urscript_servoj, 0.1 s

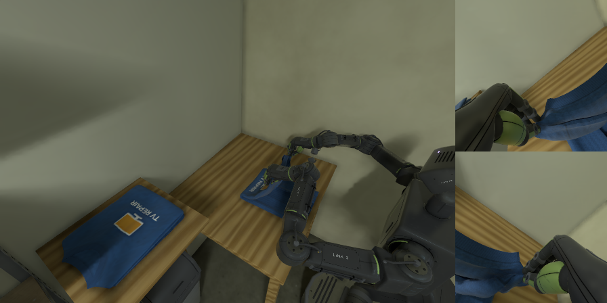R joints 86 40 -68 106 44 -81 58, 588 -147 1016, 32 1 -95, 95 3 32, 0, tips 14 42 125, 21 53 126, 4 52 126, -12 47 122, -28 49 110. L joints 93 32 -76 108 44 -89 71, 564 93 1016, 31 2 -95, -95 -3 -31, 0, tips 15 -39 125, 22 -53 126, 3 -50 127, -12 -47 121, -28 -49 110. Torso joints 320. Base. Camera 221 763 1745, 54 -59 -60, -75 -66 -2
servoj([1.5004, 0.6996, -1.1807, 1.8423, 0.7689, -1.4133, 1.0209]) # right
rq_move(255) # right
set_thumb([0.014, 0.042, 0.125]) # right
set_index([0.021, 0.053, 0.126]) # right
set_middle([0.004, 0.052, 0.126]) # right
set_ring([-0.012, 0.047, 0.122]) # right
set_little([-0.028, 0.049, 0.110]) # right
servoj([1.6203, 0.5663, -1.3275, 1.8772, 0.7637, -1.5474, 1.2448]) # left
rq_move(255) # left
set_thumb([0.015, -0.039, 0.125]) # left
set_index([0.022, -0.053, 0.126]) # left
set_middle([0.003, -0.050, 0.127]) # left
set_ring([-0.012, -0.047, 0.121]) # left
set_little([-0.028, -0.049, 0.110]) # left
set_torso([0.320])
set_base([0.000, 0.000, 0.0000])

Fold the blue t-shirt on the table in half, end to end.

servoj([1.4992, 0.6981, -1.1815, 1.8359, 0.7689, -1.4099, 1.0182]) # right
set_thumb([0.019, 0.074, 0.110]) # right
set_index([0.019, 0.033, 0.118]) # right
set_middle([0.005, 0.042, 0.122]) # right
set_ring([-0.012, 0.048, 0.122]) # right
set_little([-0.028, 0.049, 0.109]) # right
servoj([1.6190, 0.5643, -1.3284, 1.8709, 0.7635, -1.5436, 1.2419]) # left
set_thumb([0.019, -0.072, 0.109]) # left
set_index([0.019, -0.034, 0.118]) # left
set_middle([0.005, -0.038, 0.120]) # left
set_ring([-0.012, -0.048, 0.121]) # left
set_little([-0.027, -0.049, 0.110]) # left
set_base([-0.041, 0.005, -0.0137])
